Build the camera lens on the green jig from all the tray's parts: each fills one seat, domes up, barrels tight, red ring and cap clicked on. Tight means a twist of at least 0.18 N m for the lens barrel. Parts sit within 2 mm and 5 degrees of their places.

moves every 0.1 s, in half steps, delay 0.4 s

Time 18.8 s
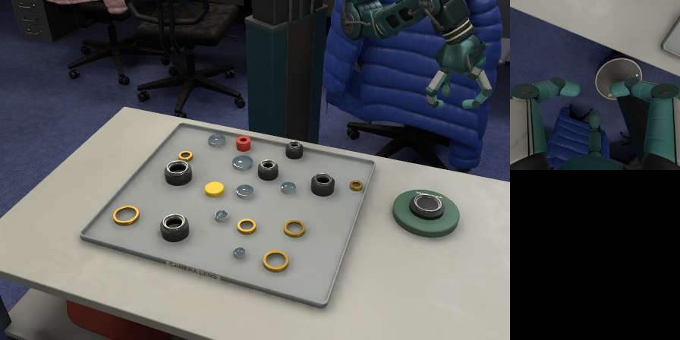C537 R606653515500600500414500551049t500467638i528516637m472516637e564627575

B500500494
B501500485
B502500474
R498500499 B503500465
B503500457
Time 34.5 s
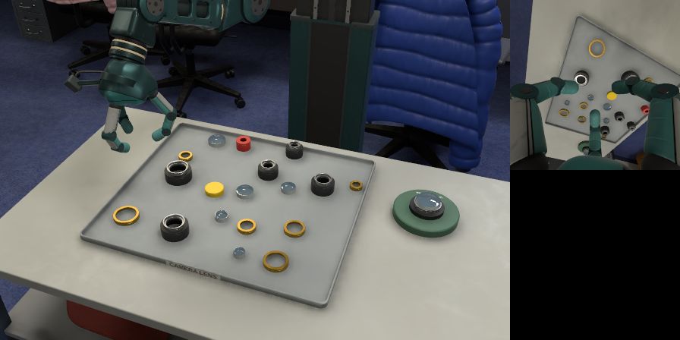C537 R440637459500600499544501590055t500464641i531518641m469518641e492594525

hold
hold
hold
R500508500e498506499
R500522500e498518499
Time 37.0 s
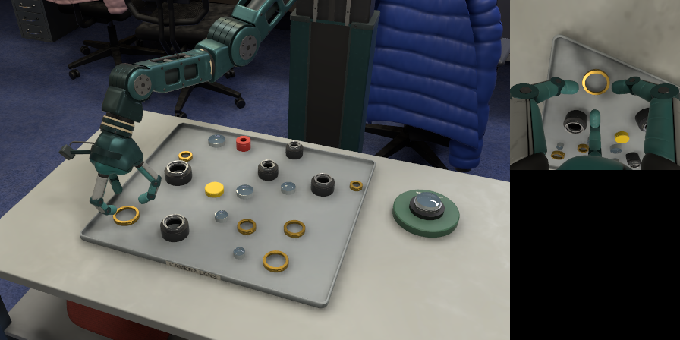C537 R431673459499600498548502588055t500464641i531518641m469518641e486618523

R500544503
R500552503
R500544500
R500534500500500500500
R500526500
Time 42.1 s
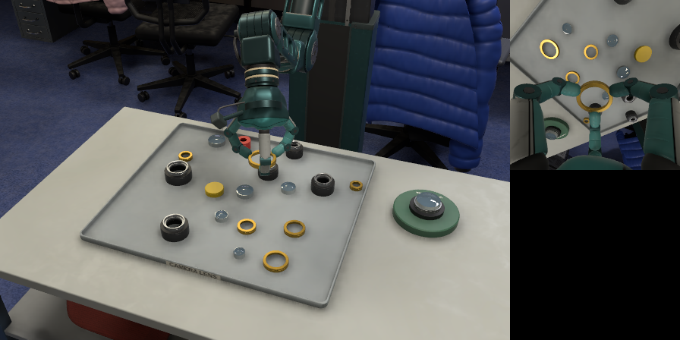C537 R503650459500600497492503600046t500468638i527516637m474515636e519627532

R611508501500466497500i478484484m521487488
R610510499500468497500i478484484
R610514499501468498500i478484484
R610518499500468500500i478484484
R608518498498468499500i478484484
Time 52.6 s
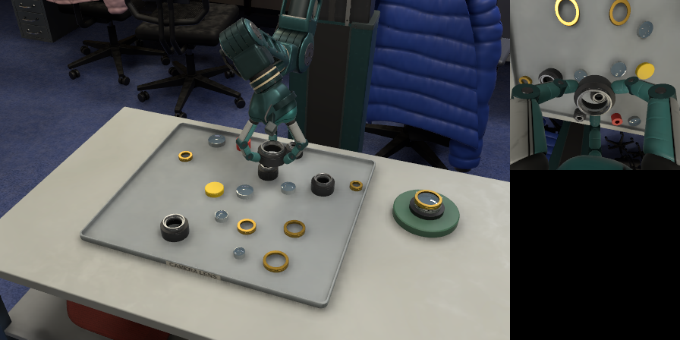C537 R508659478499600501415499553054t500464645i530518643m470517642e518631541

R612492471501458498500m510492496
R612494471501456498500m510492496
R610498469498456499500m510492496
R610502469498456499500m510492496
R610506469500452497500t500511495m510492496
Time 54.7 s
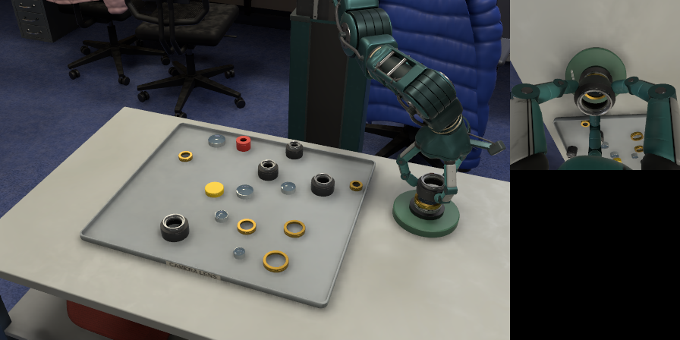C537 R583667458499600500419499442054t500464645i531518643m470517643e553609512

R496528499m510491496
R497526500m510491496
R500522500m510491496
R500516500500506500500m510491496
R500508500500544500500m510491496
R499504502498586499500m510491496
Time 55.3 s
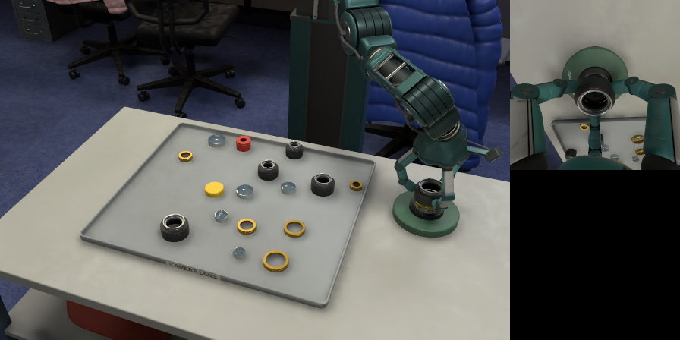C537 R583671458499600501419499442054t500464645i531518643m470517643e553608511

R499502502498608499500m510491496
R500502503500614500500m509491497
R500502503500614500500m509491497
R500502503498616499500t500509497i491495497m507493498
R499502504497614500500t500503499i497498499m503498499
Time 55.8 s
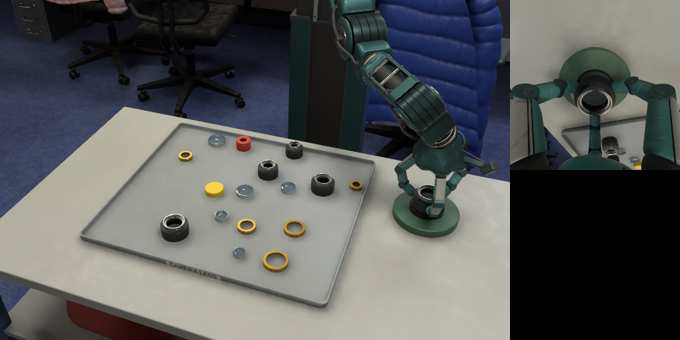C537 R583674458498600502409499459054t500464645i531518643m470517643e551614516

R500502503499606502500t500499501i500500501m500500501
R500502503500568500500t500500501i501501502m499501502
R500502503498528499500t500499503i502501503m498501503
Rt500499503i502501504m498501504
Rt500497506i504502507m496502507
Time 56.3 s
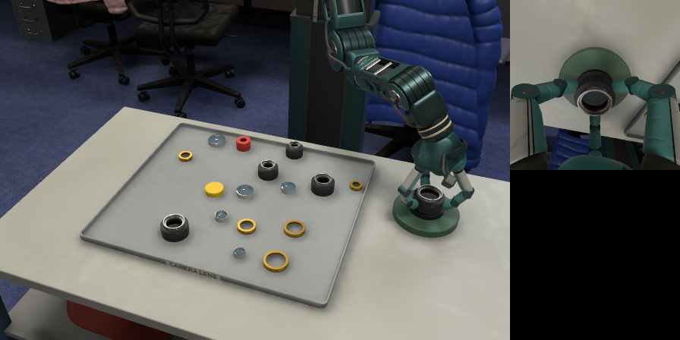C537 R583674459501600502423499564054t500464645i531518643m470517643e550627531

R500500500t500496505m496502506
Rt500495503i502501503m497502503
R500498500499492502500t500498500i501501500m498501501
R501496498499450502500
R501496498498404503500
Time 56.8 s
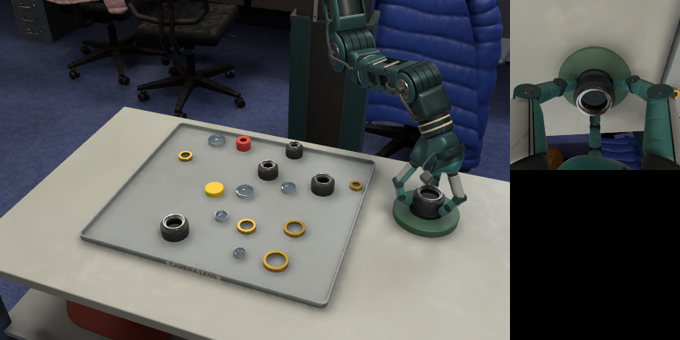C537 R583674459502600501446500584063t500460650i535520649m466520648e551629534

R500496497499380502500
R500498497500376500500
R501498496501376498500
R500498497501376498500t500502496i497499496m502499496
R501498498501380498500t500507491i496497493m504498493
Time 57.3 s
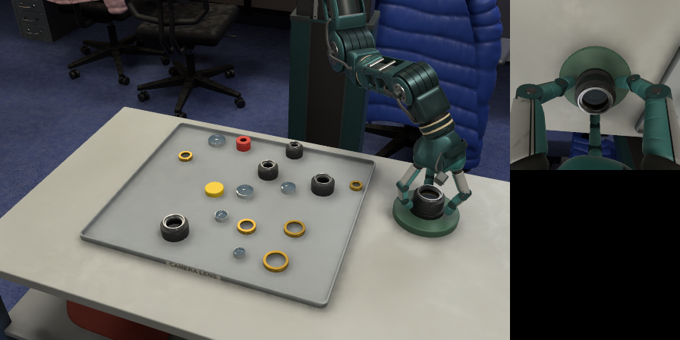C537 R583674459500600500421499561070t500457652i538522651m463521652e550627532

R501498498501390498500t500505492i496498493
R502498501501462498500t500504494i496498493m503498493
R500498500500550500500t500503495i496498493m504498493
R498502503500606500500m500500501
R500500503500622500500t500502499i499499500m502499500
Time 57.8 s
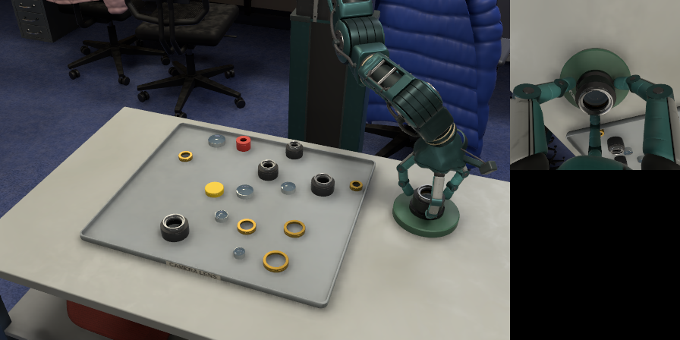C537 R583674458499600500410499457063t500460648i535520648m465520648e552613515

R500498503500624500500t500503504i493496499m508495498
R502500504498624499500t500506502i489493497m512493494
R502500504498626499500t500503499i495497498m504497498
R502500504500624500500t500499497i500500499m497501502
R502500504499554502500t500498499i501501501m496502504
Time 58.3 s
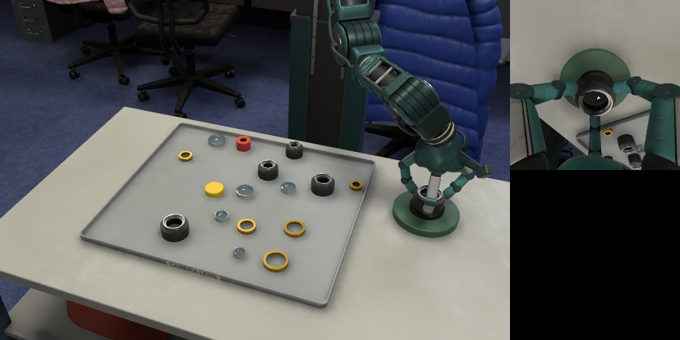C537 R583674458499600500400499492057t500464640i532518640m467519644e550619521

R502500504497458500500i502501502m496502504
R499500502499396502500t500497503i502501503m496502504
R498500496500376500500t500497506i503502506m496502506
R499500494498374499500t500495508i505503510
R499500494500374497500t500499504i500500505m501499500
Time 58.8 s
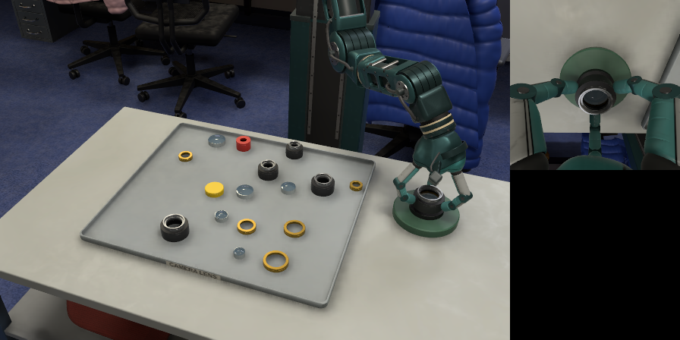C537 R583674459501600501435500576059t500463642i534519641m467519644e551628533

R500498497501380498500t500506493i493496493m505497493
R501496498500384500500t500508490i494496493
R500498500500436500500t500503494i496498493m504498493
R500500500500524500500t500501499i498499497m504498494
R497502500500594500500t500501503i494497499m506496499
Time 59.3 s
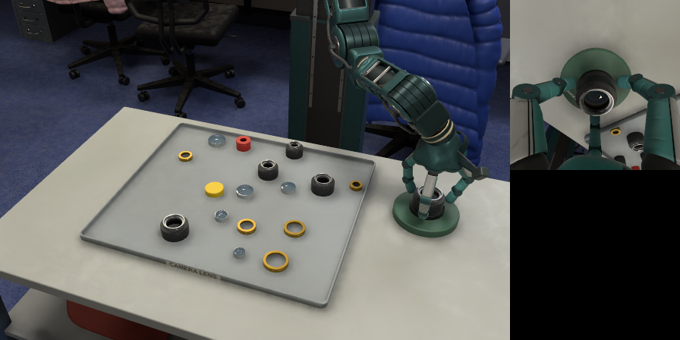C537 R583674459500600500402500483071t500458650i539523651m462522651e550618520

R498498503500620500500t500508501i488493498m512493499
R502498504500624500500t500513498i484491495m516491497
R502500504500626500500t500513496
R503502505500624500500t500507498i492495497m508495498
R503502505500624500500t500500499i499500500m500500499
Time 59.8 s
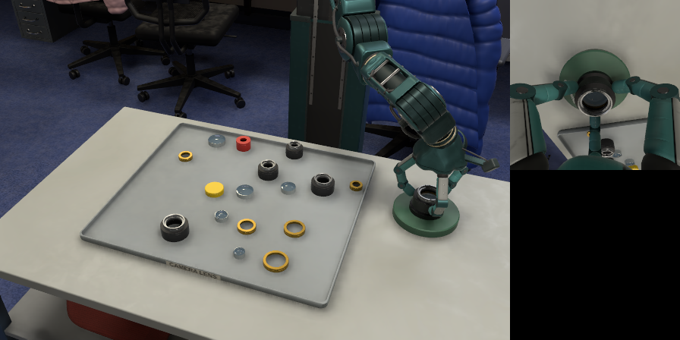C537 R583674458499600500411499454057t500464642i532518642m468519641e551614516

R505502504497580500500t500498501i501500501m499501501
R503502502497486500500i501501502m498501502
R500502503499410502500t500499503i501501504m497502504
R500502497500378500500t500498504i501500505m497502505
R499500494500374500500t500496506i502501507m496502506
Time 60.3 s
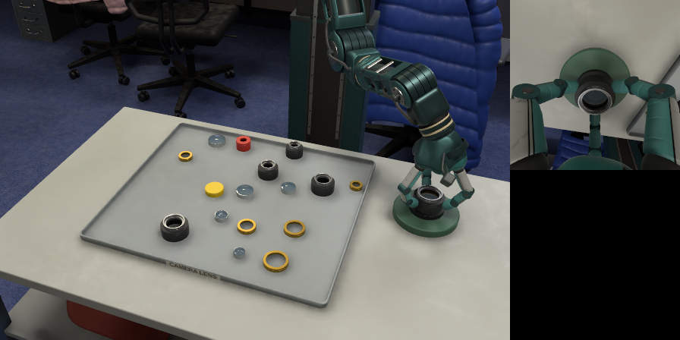C537 R583674458500600501427499568055t500464645i531518644m469518644e551627532

R499498494498374499500t500495504i503502506m497502504
R500498497500378497500t500502495i501501500m503498493
R498498499501382498500t500506489i501501500m503498493
R498498499500414500500t500507490m503498493
R500498500500498500500t500503494m503498493
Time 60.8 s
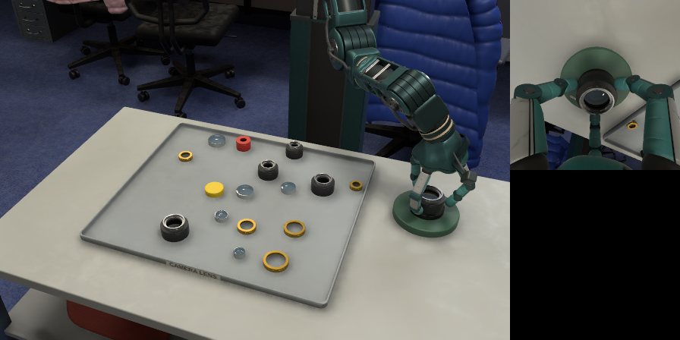C537 R583674459499600500401499512064t500460650i536521650m465520650e550622524

R500500500502576501500t500501499i499500500m501500500
R499500502500616500500t500502504i490494498m507496500
R500498503500624500500t500508502i482490495m512493498
R500500503500624500500t500512499i479488493m517490494
R502502501500624500500t500509497i489494496m510494496
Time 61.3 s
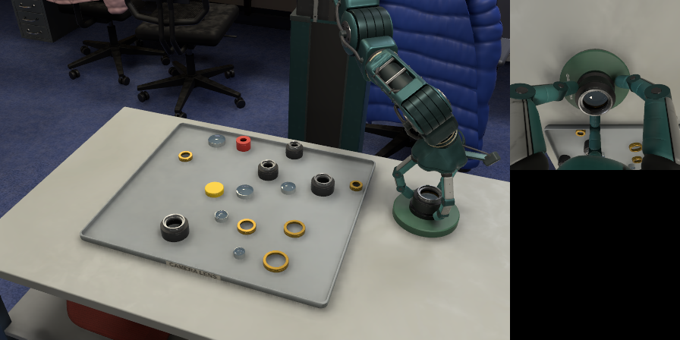C537 R583674458500600500419500442062t500464641i538522652m467519643e553609512

R503502502499624502500t500502498i498499499m502499499
R503502502497602500500t500498500i502501501m498501501
R503502502498516499500t500498502i503502502m497502503
R500502503500428500500t500498503i503502501m497502504
R497502498499384502500t500497504m497502504
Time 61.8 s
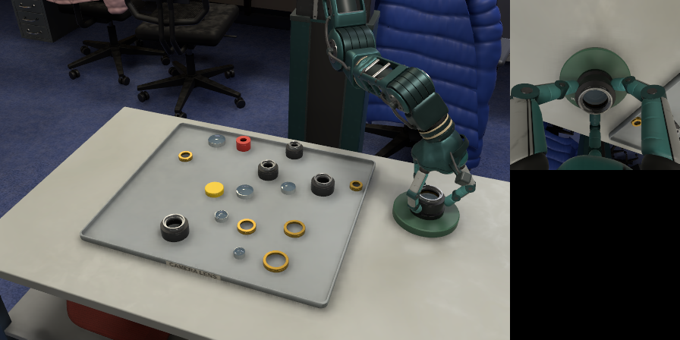C537 R583674459500600501410499544054t500465645i531518651m470517643e550625529

R498500496500376500500t500498503i501501500
R500498497501374498500t500497503i502501500m497502504
R500498497501376498500t500502496i500500495m502499495
R501498498500380500500t500503494i494497488m503498493
R500498500500394500500t500504494i497498493
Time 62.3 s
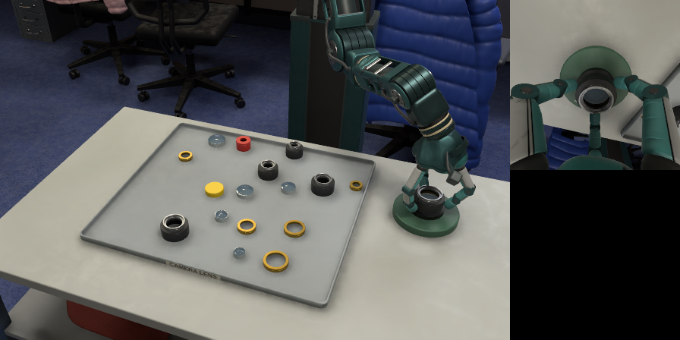C537 R583674459499600500408500540062t500461647i536521652m466519647e550626529

R500498500501470498500t500504494i497498493m502499496
R500500500501558498500i501501502m499500502
R499502502500610500500t500502498i499500500m501499500
R500498503500622500500t500502504i494497499m507496498
R500498503500624500500t500507502i487492494m514492493
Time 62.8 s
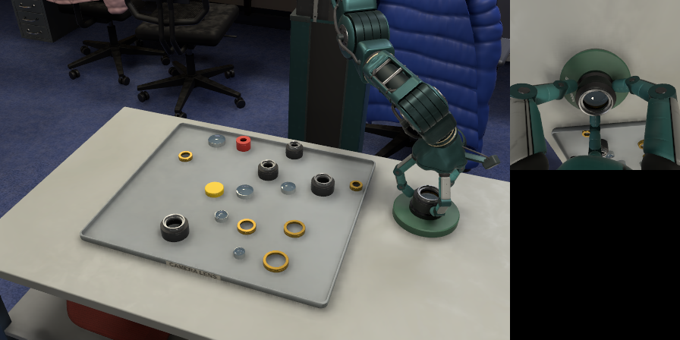C537 R583674458500600499421499439058t500463644i532519643m467519643e553609512

R500500503500624500500t500509500i486492494m514492494
R503502502500626500500t500504497i495497498m504497498
R503500502500622500500t500499498i501501501m497501502
R503500502499584502500t500498499i502501502m497502503
R503500502499536502500t500498502i502501504m496502504
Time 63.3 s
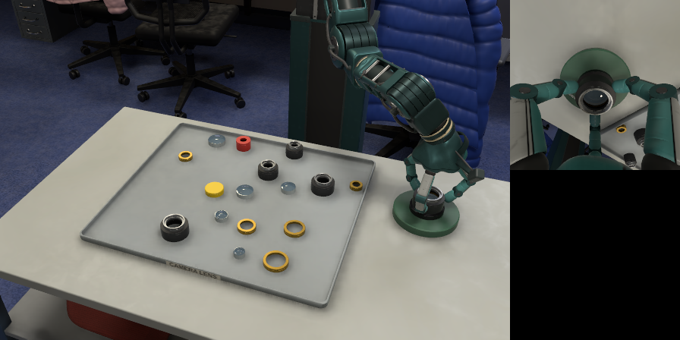C537 R583674458500600500401500516055t500464644i532518643m470518642e550623525

R500502503499508502500i502501504m496502504
Rt500497505i503502507m496503507
Rt500497506i503502506
Rt500497505i502501503m498501504
Rt500497503
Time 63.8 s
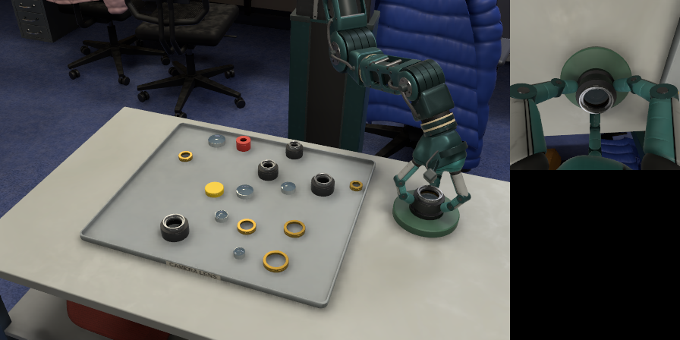C537 R584674459501600500445500584060t500463643i535520645m467519645e552629534

R500500500500482500500
R498500499502436501500t500498501
R497500498502396501500
R497500498500378500500
R500498497500374497500
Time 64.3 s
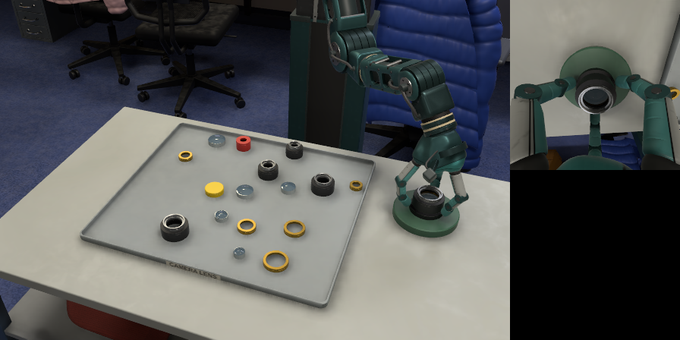C537 R583674459500600500446500584070t500458651i538522652m462522652e552629535

R500498497500374497500
R500498497501378498500t500505495i496498494m504498494
R501500498503382500500t500505493i496497493m509495486
R501498498501406498500t500505493i496498493m504498493
R500498500501484498500t500504493i496498493m502499496
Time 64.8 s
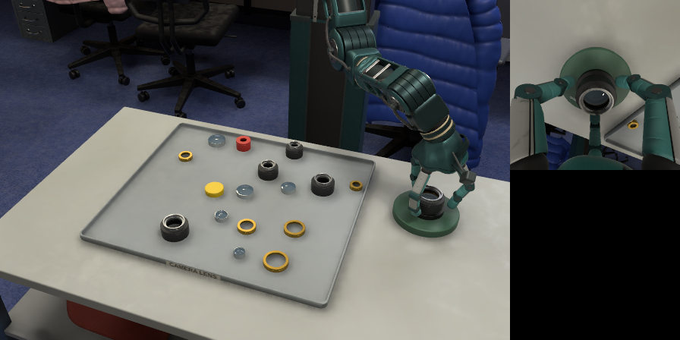C537 R583674459499600500401499514071t500456652i538522652m462522652e550623525

R500498500500566500500t500504494i496498493m498501503
R499500504500610500500t500503496
R501500506500622500500t500502500i499499500m504498498
R499500504500626500500t500503504i492495499m511493495
R500500503500626500500t500505502i490494498m512493495
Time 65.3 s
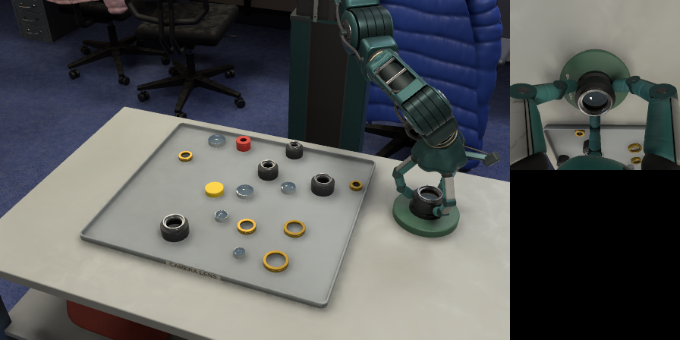C537 R583674458500600500420500440059t500462643i532519643m467519643e553608511

R502502504500626500500t500502499i496498498m502499500
R502502504499614502500t500499497i501500499m496502503
R502502504497536500500t500499499i501501501m495503504
R502500504497444500500t500498502i502501503m495503505
R497500500499388502500t500498504i502501504m496502505
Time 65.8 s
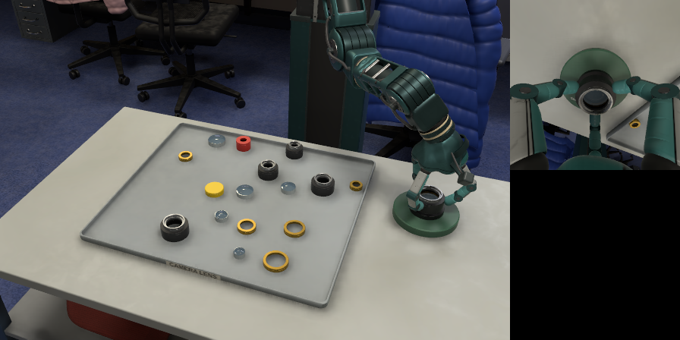C537 R583674458500600501408500540054t500465643i532518641m469518643e550625528

R498500496500376500500t500496507i505503509m495503506
R499500494501374498500t500496507i505503510m498501504
R499500494501376498500t500500501i496498499m504498496
R500498497501380498500t500507491i493496493m506496492
R500498500500388500500t500505493i494497493m505497493
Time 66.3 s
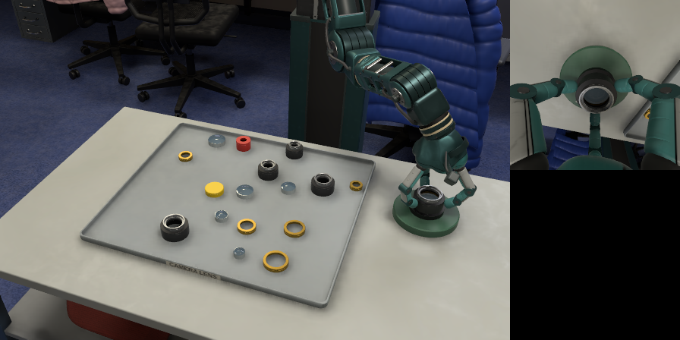C537 R583674459499600500410499544064t500462644i535520644m463521648e550626530

R500498500500452500500t500503494i496498493m504498493
R500498500500538500500t500500501i497498497m503498496
R499500502500598500500t500503502i494496499m507496499
R499498504500618500500t500509500i489493498m513493498
R502500504500624500500t500513497i484491495m516490495
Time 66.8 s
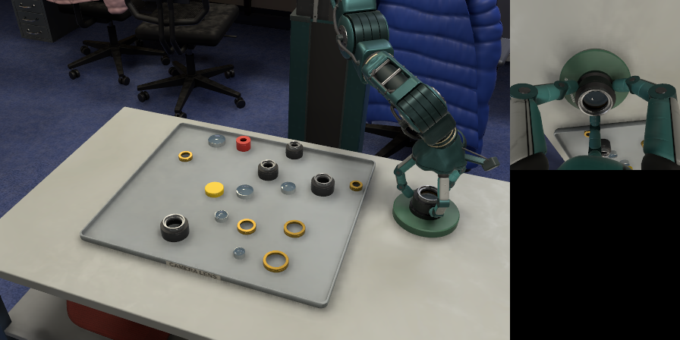C537 R583674458500600500419500441058t500464643i533519644m467519645e553609512

R502502504500626500500m515491495
R502502504498624499500t500506498i492495497m507496497
R503502505498624499500t500499500i501500500m499500500
R503500505497572500500t500498501i501501501m499501501
R502500504499476502500t500499502i501501503m498501503
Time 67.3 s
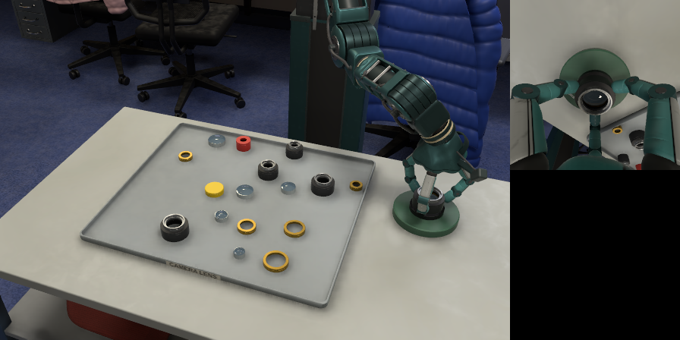C537 R583674458499600501401499510054t500465644i531518643m469518644e550622523

R500502503499404502500t500499503i501500504m497501504
R500502497500378500500t500499504i501500505m497502505
R498500496500376500500t500496506i503502507m496502506
R498498496500376500500t500495504i503502506m497502504
R500498497501378498500t500501495i496498494m503498493
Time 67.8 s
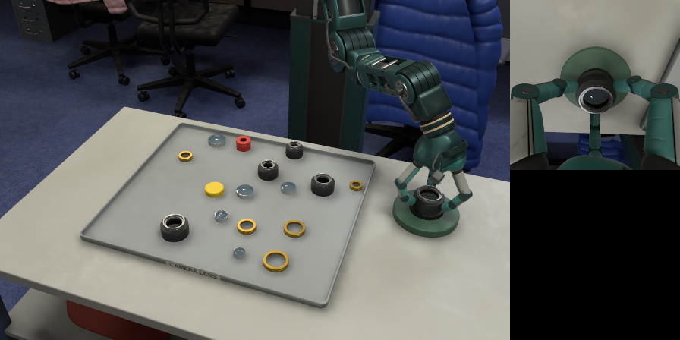C537 R583674459500600500427500569059t500463646i534520645m468519645e551628533

R500498497501382498500t500506489i495497492m504498494
R501498498501420498500t500506490i496497492m503498494
R500500500501504498500t500503494i497498493m503498493
R499502502500578500500t500501500i501500500m501500500
R498500503500614500500t500502503i494497499m507496499
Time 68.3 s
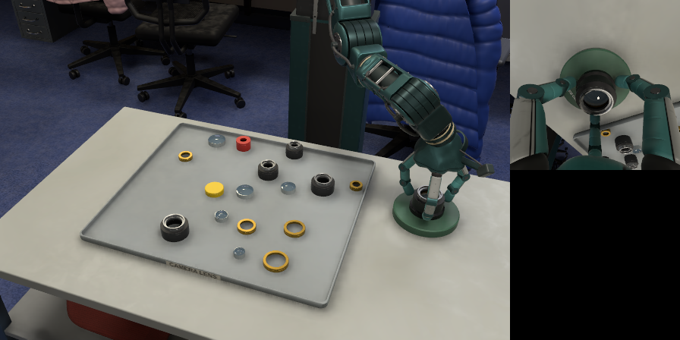C537 R583674459499600500406499466066t500459651i537521651m464521650e551615517

R500498503500624500500t500508501i488493498m512493498
R500500503500624500500t500512498i483490494m516491495
R500502503499624502500t500509498i488493496m510494497
R503502502499624502500t500502499i497498499m502499499
R503500502497602500500t500498500i501501501m498501501
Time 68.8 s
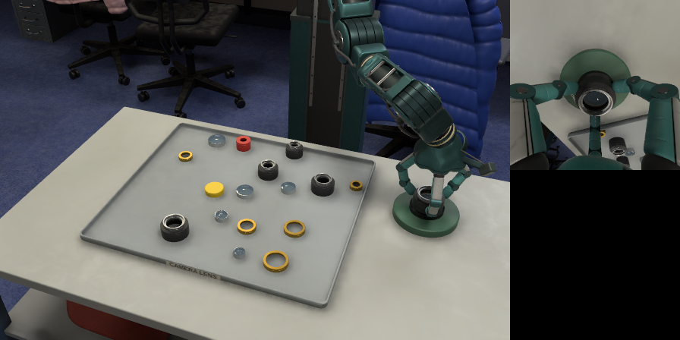C537 R583674458500600500402500479057t500464643i532519643m468519644e550617519

R502502504498516499500t500499500i502501502m498501502
R500502503499428502500t500497503i502501503m497502503
R498502499500384503500t500497504i501501504m497502504
R499500494500376500500t500495507i503502506m496502505
R499500494501374498500t500496505m497502504
